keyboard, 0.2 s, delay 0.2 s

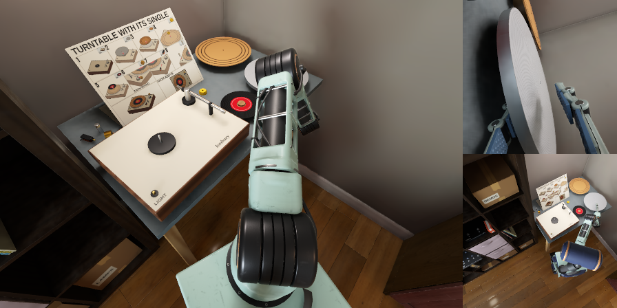R 227 592 838, -18 7 98, -1 -100 7, 56. Base. Head -29 53. Camera 1441, 0 80 60, 100 0 0

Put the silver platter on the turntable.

> x40
